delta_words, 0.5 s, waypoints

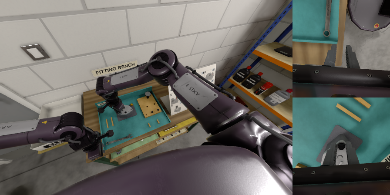R -193 606 333, 0 100 -1, -85 0 52, 20. L -238 593 101, 0 100 0, 37 0 -93, 20. Base. Camera 1490, 0 79 61, 100 0 0

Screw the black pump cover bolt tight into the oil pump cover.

R away 1 ccw 63 L away 1 tipaway 0 B499501500
